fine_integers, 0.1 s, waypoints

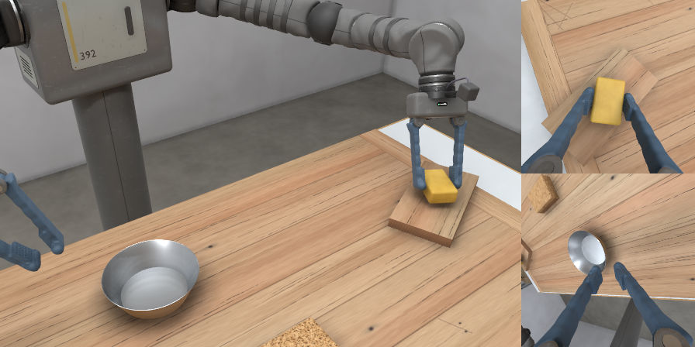R 582 -328 168, 15 46 -87, -27 -83 -48, 22. L 763 317 87, 41 -29 -87, -58 -81 0, 49. Camera 1124 -401 609, -64 52 -57, 63 77 0
58176,-32783,16751,-26065,4189,-1066,2200,76296,31670,8661,27532,-8875,7386,4876

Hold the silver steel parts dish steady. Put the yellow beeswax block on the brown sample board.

58174,-32773,16747,-26079,4090,-1075,2200,76296,31662,8197,27527,-8877,7384,3908
